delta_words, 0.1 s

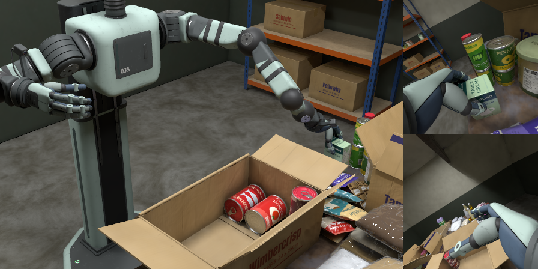R -247 414 933, 95 11 30, 31 -4 -95, 81, tips 13 -10 103, 18 89 104, 3 90 105, -11 90 102. L 445 792 1375, 39 90 -20, -56 6 -82, 47, tips 13 -9 105, 18 -69 106, 4 -69 105, -10 -74 102. Camera 879, 0 48 88, 100 0 0

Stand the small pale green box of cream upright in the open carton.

R right 0 tipaway 0 L right 0 close 7t500495500i500506500m500499500r500500500
